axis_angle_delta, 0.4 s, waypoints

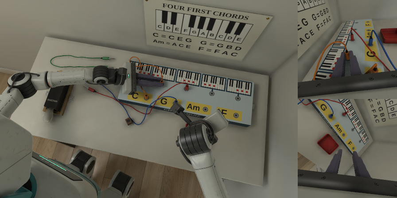R 483 -373 257, 48 -15 -87, 72 -49 48, 35. L 614 -130 65, 45 -79 -42, -87 -49 -1, 14. Base. Camera 246 -295 994, 28 18 -94, 45 -89 -3

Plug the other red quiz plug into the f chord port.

right position: 0.0 0.0 -0.1
left position: 0.0 -0.1 -0.3; rotation: 0.31 0.87 -0.40 0.2; gripper: 3.6
base: 0.0 0.0 0.0
